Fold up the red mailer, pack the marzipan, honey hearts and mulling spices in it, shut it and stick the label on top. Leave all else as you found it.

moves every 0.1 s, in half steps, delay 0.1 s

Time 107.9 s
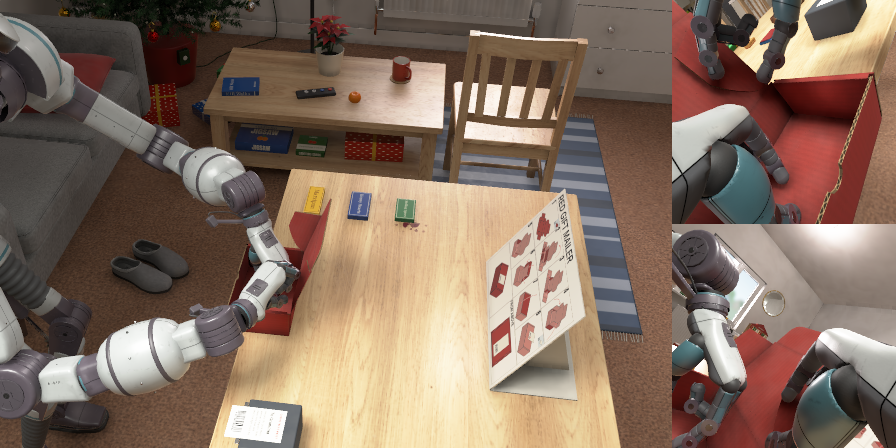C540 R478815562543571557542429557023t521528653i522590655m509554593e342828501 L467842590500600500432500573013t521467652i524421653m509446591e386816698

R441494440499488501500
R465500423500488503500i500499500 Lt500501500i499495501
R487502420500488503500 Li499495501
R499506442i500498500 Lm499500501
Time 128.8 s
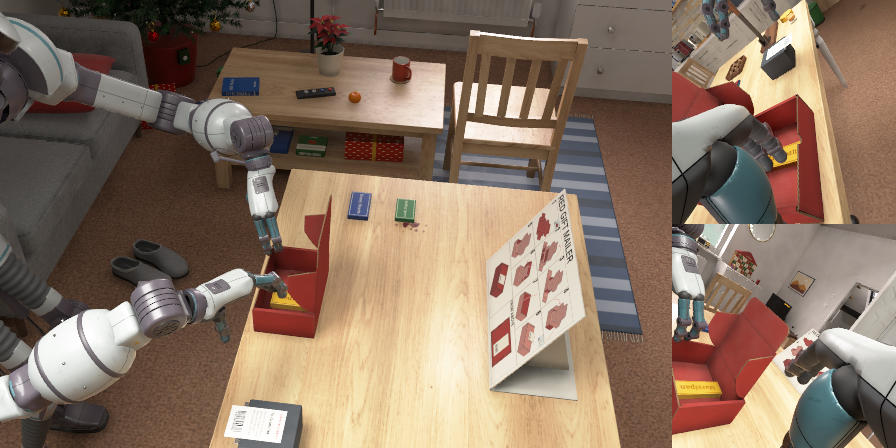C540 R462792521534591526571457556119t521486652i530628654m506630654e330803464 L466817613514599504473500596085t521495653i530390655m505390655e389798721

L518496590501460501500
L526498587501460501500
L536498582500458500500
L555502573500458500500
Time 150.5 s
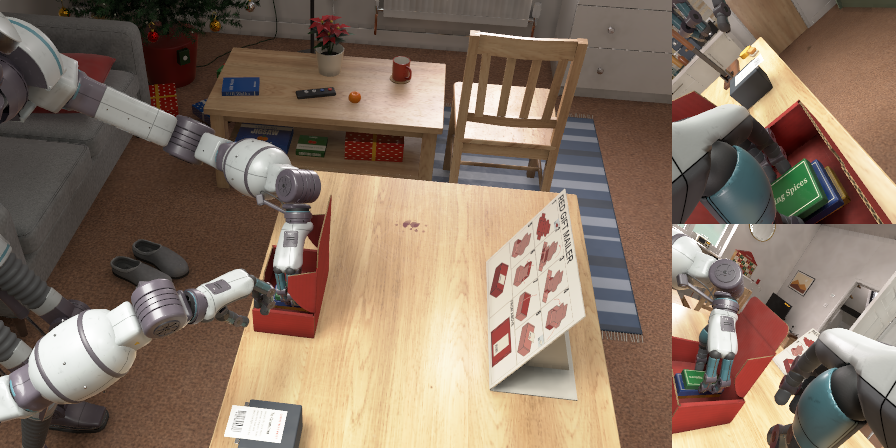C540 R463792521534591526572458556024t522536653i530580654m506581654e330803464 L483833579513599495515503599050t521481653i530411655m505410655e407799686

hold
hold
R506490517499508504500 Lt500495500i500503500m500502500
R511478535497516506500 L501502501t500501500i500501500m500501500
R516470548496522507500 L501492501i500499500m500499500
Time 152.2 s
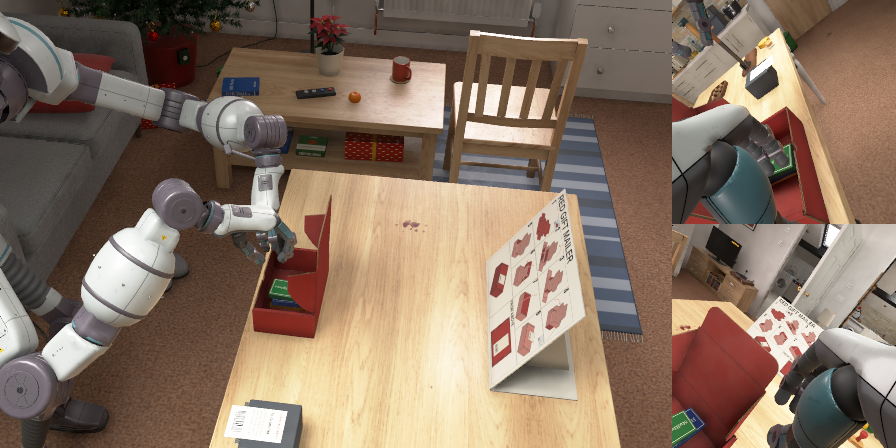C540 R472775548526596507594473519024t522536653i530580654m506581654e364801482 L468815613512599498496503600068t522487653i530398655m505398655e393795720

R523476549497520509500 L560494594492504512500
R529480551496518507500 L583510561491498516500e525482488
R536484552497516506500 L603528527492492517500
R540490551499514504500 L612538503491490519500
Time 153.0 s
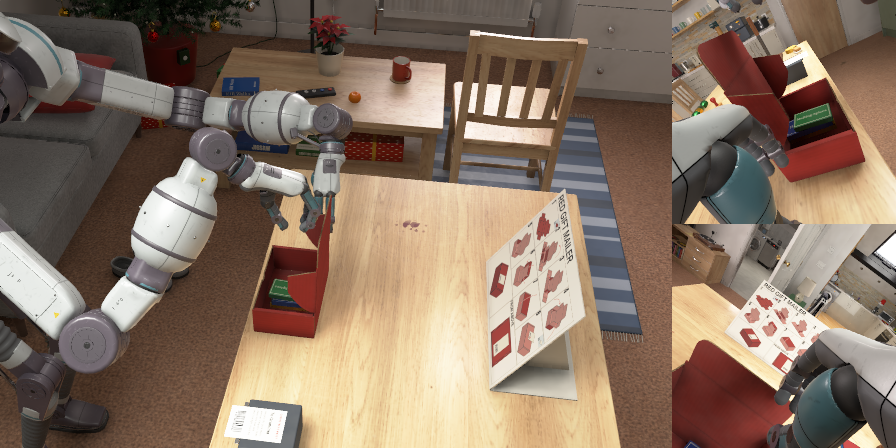C540 R484769567518598499598482497024t522536653i530580654m506581654e389793503 L501822631491598484490515598068t522486653i530398655m505398655e405789708

R546500545500508503500 L542554422
R546500545501508501500 L511540415501498499500
R544500546501508501500 L496518422
R544498546499510501500e534470540 L486506430e501510479
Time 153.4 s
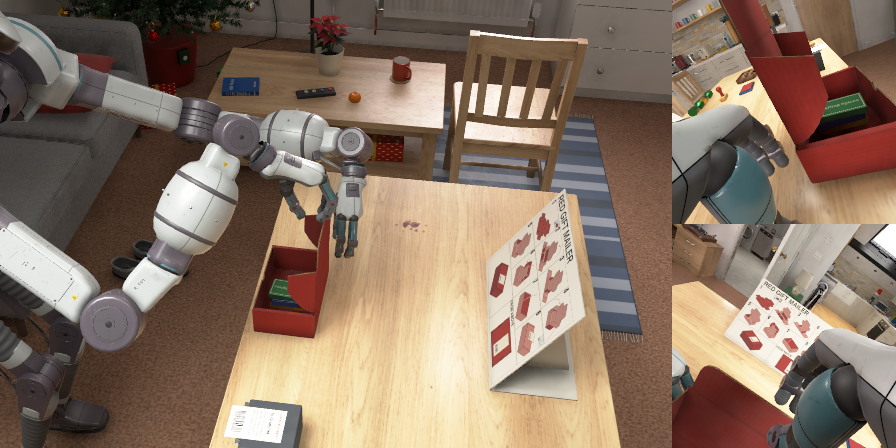C540 R493769577515599499599485491024t522536653i530580654m506581654e396789514 L510831618486597481486517598068t522486653i530398655m505398655e414788691

R540500545499508501500e535454519 L485504437
R527500527500506500500e521462501 L491502459
R510500510 L496502480
hold
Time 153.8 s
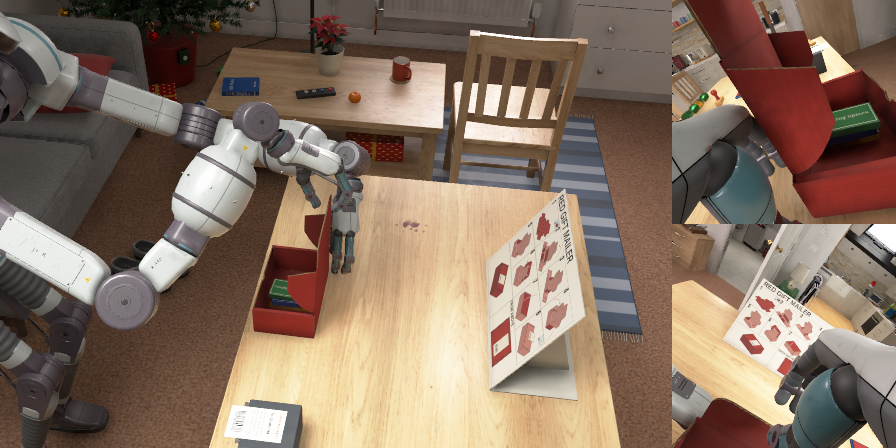C540 R501769585513599497598487486024t522536653i530580654m506581654e403782519 L508832606487598482486516598068t522486653i530398655m505398655e414790687

L499500499
hold
hold
hold
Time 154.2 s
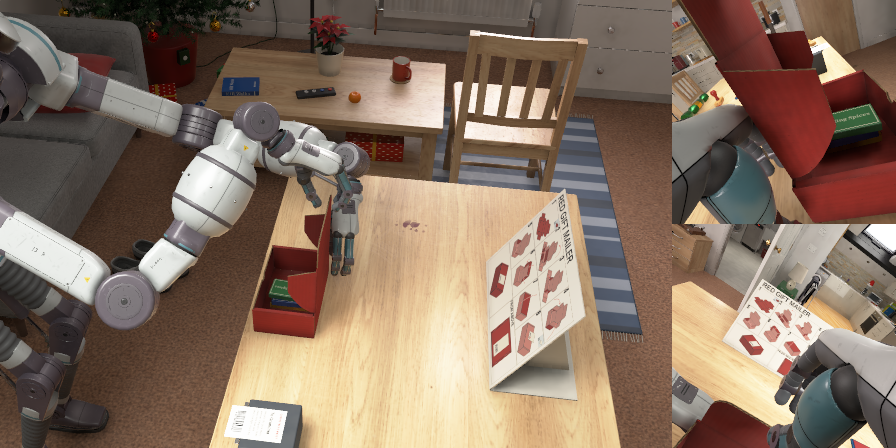C540 R501769585514599498598486486024t522536653i530580654m506581654e402782519 L508832606488598482486516598068t522486653i530398655m505398655e414790686

L499500501
hold
R500500500
hold
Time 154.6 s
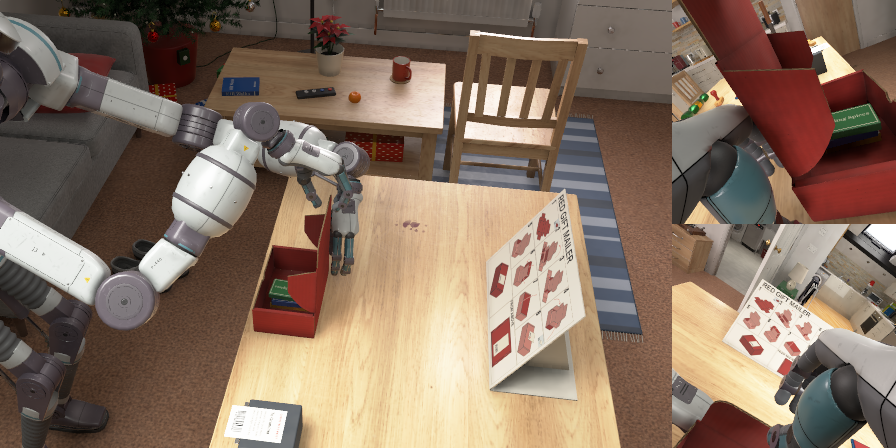C540 R501769585514599498598486486024t522536653i530580654m506581654e402782519 L508832606488598482486516598068t522486653i530398655m505398655e414790687

hold
R500512500t500504500i500497500m500497500 L499500501
R500524500500498500500t500505500i500495500m500495500 L496500502
R499534501t500505500 L493500502
R499530501t500505500i500495500m500495500 L493500502500498500500
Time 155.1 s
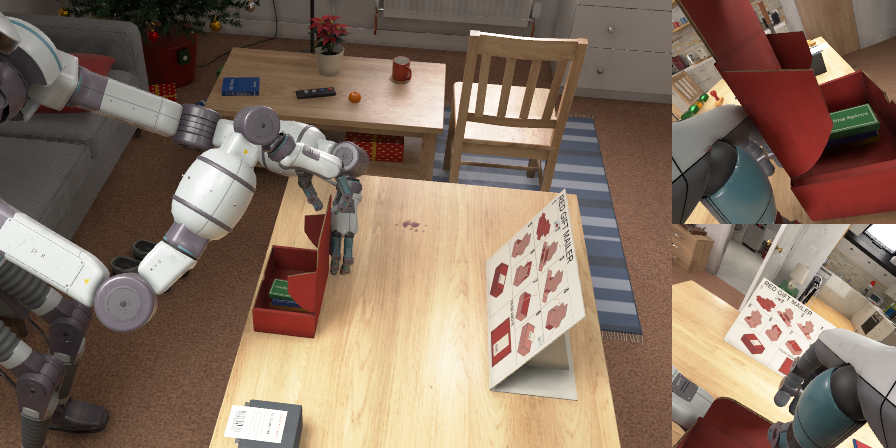C540 R501772585514599498598486486017t522539653i530577655m506577654e402783518 L508832606488598482486516598068t522486653i530398655m505398655e413790687

R499520501t500504500i500495500m500495500 L493500502
Rt500504500i500495500m500495500 L493500502
Rt500505500i500495500m500495500 L496500502
Rt500502500i500495500m500495500
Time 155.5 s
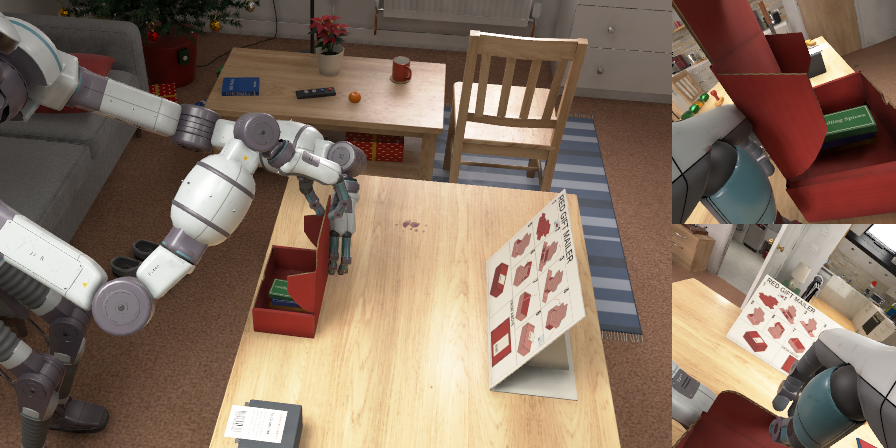C540 R501775585514599498598486487007t522544653i530571655m506571655e400785518 L506832606488598482485516598068t522486653i530398655m505398655e412791689

Rt500499500i500495500m500495500
Rt499501500m500498500
Rt500508498i500496498m500499499
Rt501519493i499491495m500497497
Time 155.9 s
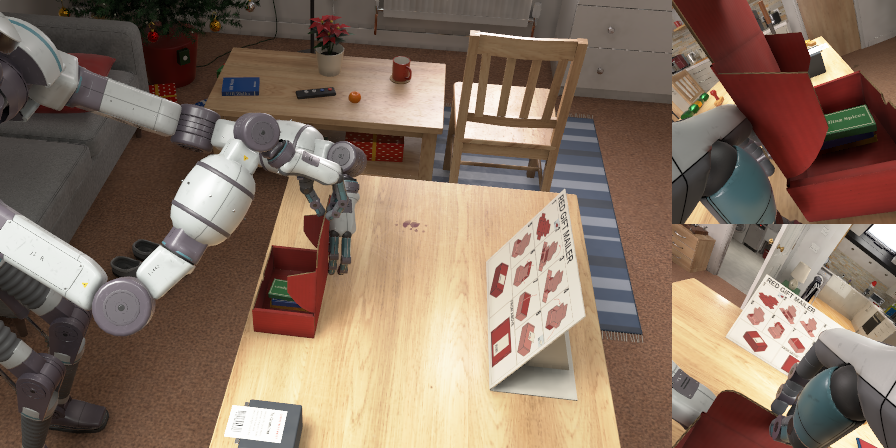C540 R501775585514599498598486487001t522545654i530566655m506567655e400785518 L506832606488598482485516598068t522486653i530398655m505398655e412791689

Rt503528488i499485492m500493495
Rt503527488i499483492
Rt503525489m500492496
Rt503525490
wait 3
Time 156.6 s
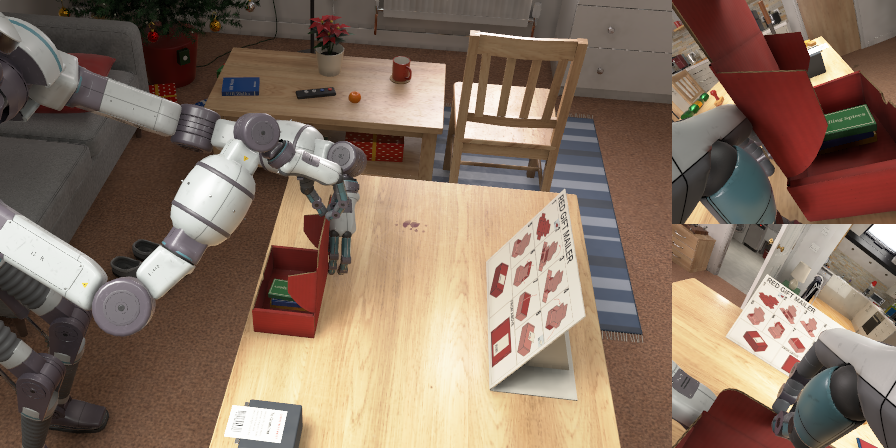C540 R501776585514599498598486487000t521549652i529566654m505567653e400786518 L506832606488598482485516598068t522486653i530398655m505398655e412791689

R499498499
R499496499
hold
R500498500
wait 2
R487500502498500493500
R475500504498500485500
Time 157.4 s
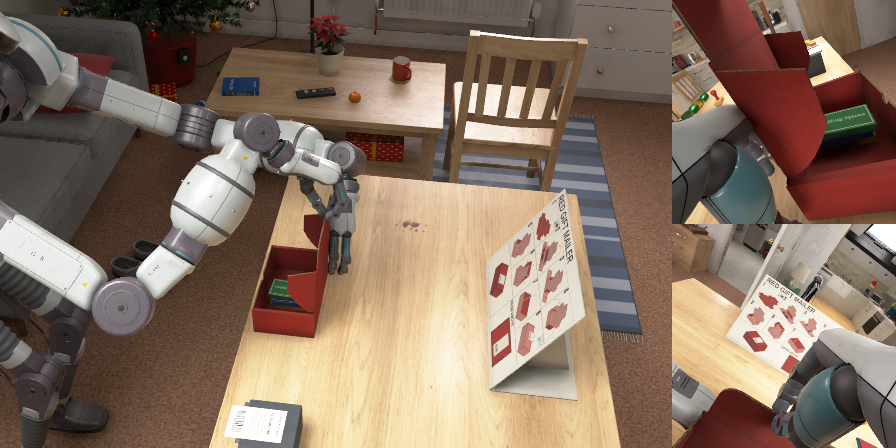C540 R501775585514599498598486487000t521549652i528566654m505567653e400785518 L506832606488598482485516598068t522486653i530398655m505398655e412791689

R466502504496500480500
R463502504496500480500
R459506506496500477500
R456514506496500472500e461536466
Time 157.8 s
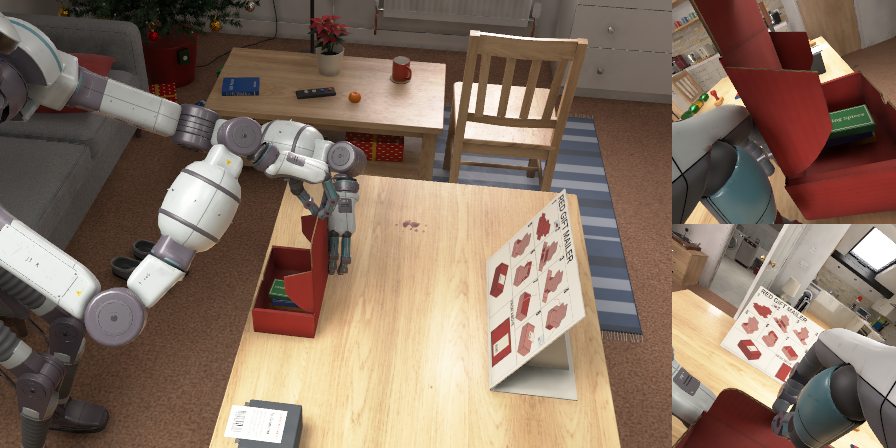C540 R496775586526597496596474487000t521549652i528566654m505567653e395791514 L506832606488598482485516598068t522486653i530398655m505398655e412791689

R454518506495500470500
R454520506495500470500
R452528507496500472500
R452538507495500470500
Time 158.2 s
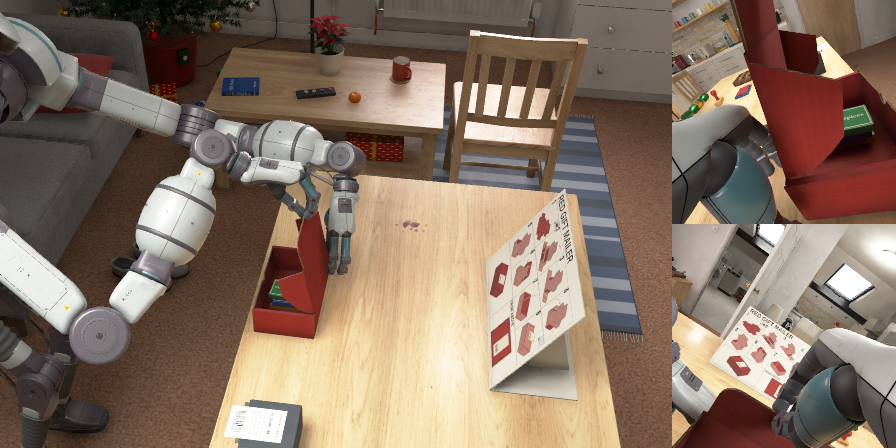C540 R487777587544589494589455488000t521549652i528566654m505567653e387798508 L506832606488598482485516598068t522486653i530398655m505398655e412792689

R454544506495500470500 L500502500
R456550506495500470500e435544470 L501502499500500497500
R462560506496500472500e434542471 L503502500
R466568504495500473500 L503500500498500496500
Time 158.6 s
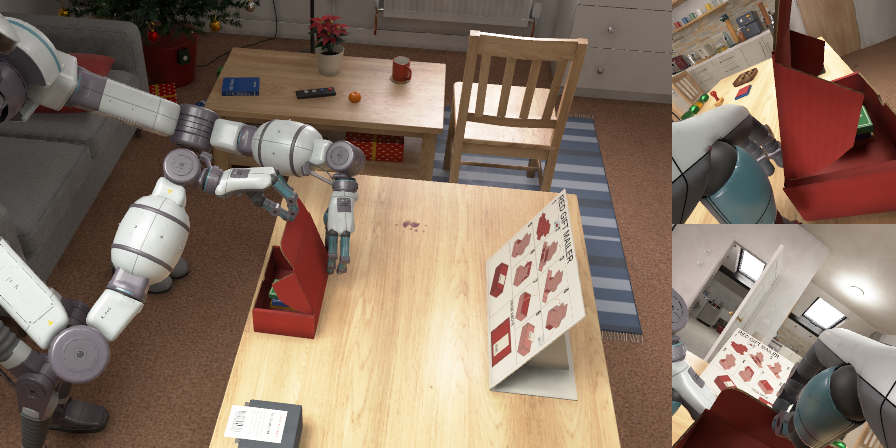C540 R477781588563577491577437489000t521550652i528567654m505567653e375807502 L506832606489598482485517598068t522486653i530398655m505398655e412792689

R472572504496500475500 L503498500498500496500
R473568502495500476500t504526489i501483493m501493497 L501494499500500494500
R476564502496500480500e446530488 L497486500500500494500
R479564502498500485500i500485494e454522490 L492480500500500494500
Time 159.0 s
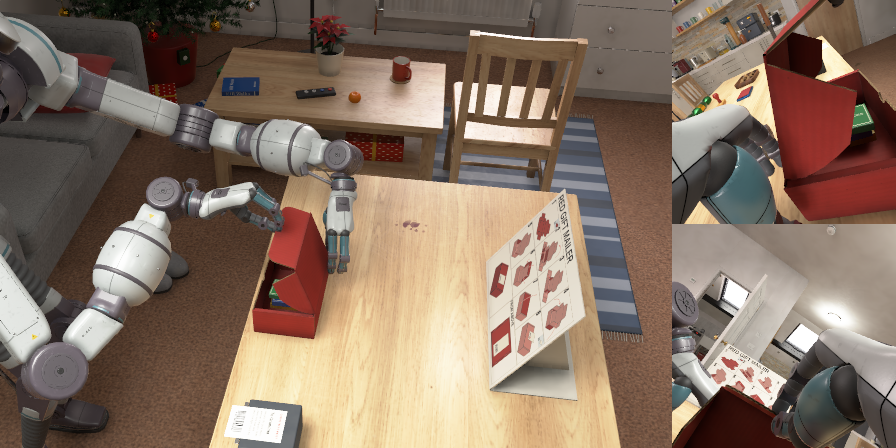C540 R470791589576564489563423492000t521548653i529565653m505567653e362815499 L506831606492598481486517597068t522486653i530398655m505398655e411792691

R485560502498500487500t503515493i498488495e460520493 L490476502500500494500
R486556503498500490500t503511496i498491496m500497499e465518497 L490476502498500496500
R493540502498500493500t503506498i499493497m500498500 L492486503498500496500
R497520500t503502499i499496498m500500501
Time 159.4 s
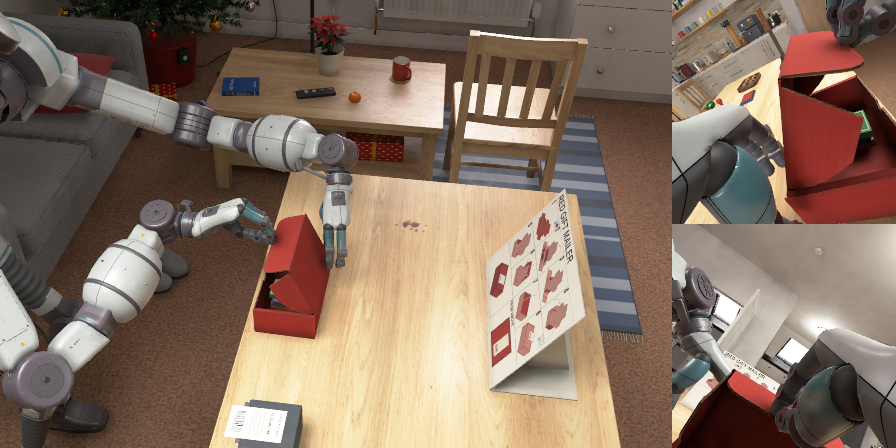C540 R466802590582555489555417493000t520556650i530565654m506565652e354819497 L504827607496598481486518597068t522486653i530398655m505398655e409793694

Rt502499501i499497499m500501501
Rt502498501i499497500m500501501
hold
Ri500497499m500501500
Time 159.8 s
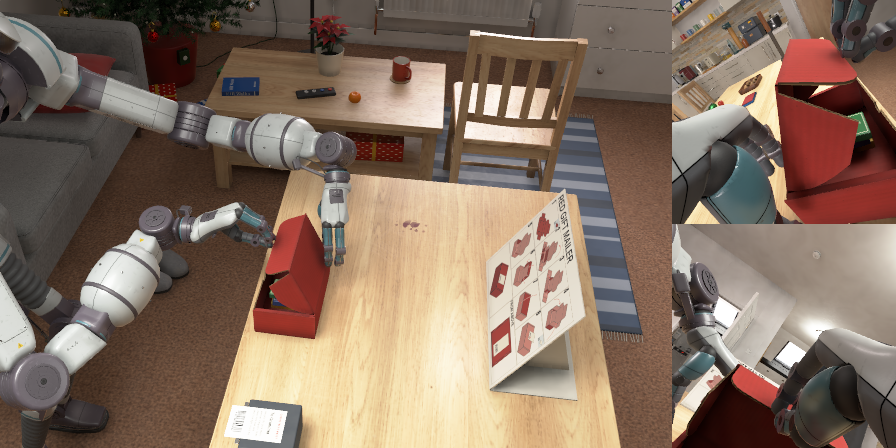C540 R465804590583554489554416493000t520553651i530567654m506565654e353820497 L504826607497598481486519597068t522486653i530397655m505398655e409793695

R500500500500500500500
hold
hold
hold
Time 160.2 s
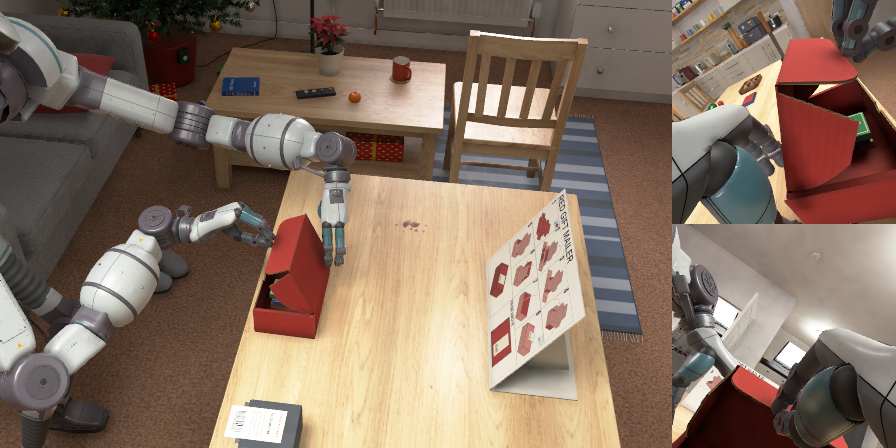C540 R465803590584554489553416493000t520552652i530566654m506566654e352820497 L504826607497598481486519597068t522486653i530398655m505398655e409793695

hold
R506508497t502498501i500499500 Li501500500
R508510497500502503500 L499500501499500501500i501500499
R507510498m500501500
Rt501503499i500495498m500499500
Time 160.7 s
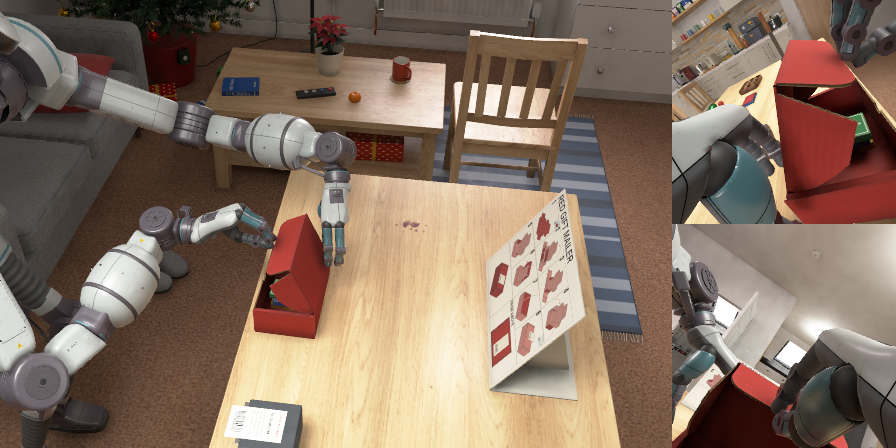C540 R466804590583554489554416493000t521551652i530567655m506566654e352820497 L504826607496598480486519597068t522486653i530397654m505398655e409793695

Rt501505499 Li501501500
Rt501506498i500494498m500498500
Rt501500500i500498499m500500501
R500508500 L494496500501502499500i500502501
R497516500 L486486501498502496500
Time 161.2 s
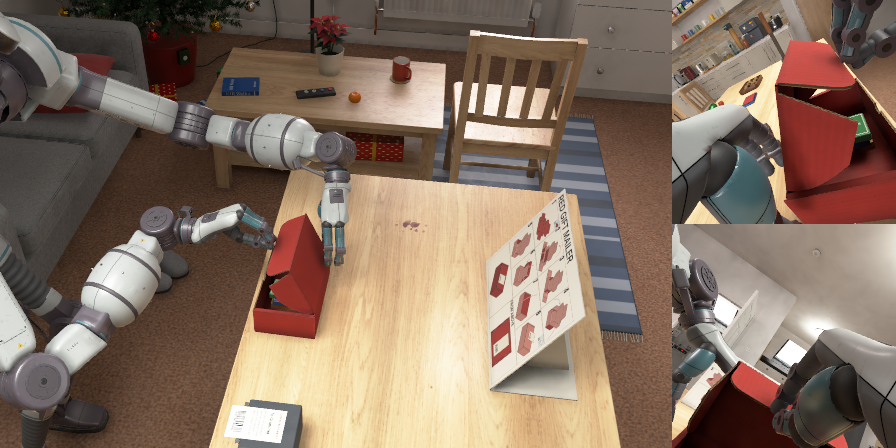C540 R466805590583555488554416493000t521552652i530566654m506565654e353820497 L504826607496598480486519597068t522486653i530397654m505398655e409793695

R496524502500502500500 L477476501498502493500
R494526500t501505499i499494499m500498499 L475474504498502493500
R493526502t501508497i499493498m500497498 L479480502500502494500
R494524500t501501500i499498500m500500499e493502499 L489490500
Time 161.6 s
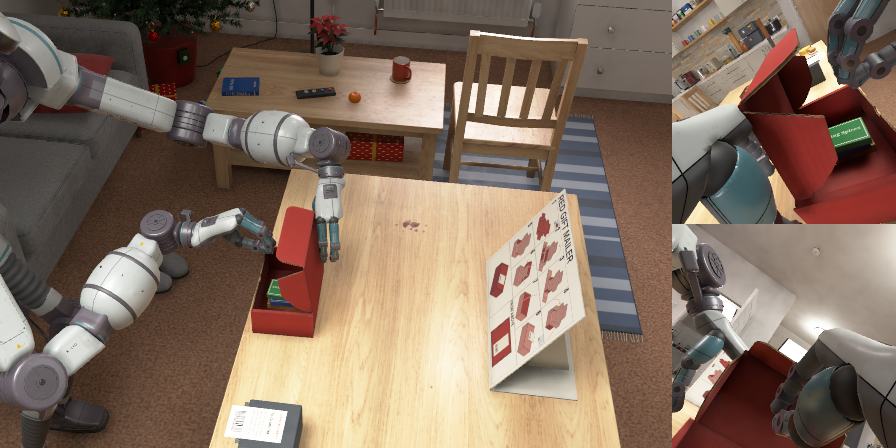C540 R465809590583555488554416492000t521551652i530566654m506566654e351822498 L501822607500598480488520597068t522486653i530399655m505398655e406794699

R496522502t501501500i500498499m500501500e497502500 Li500499500
hold
hold
hold
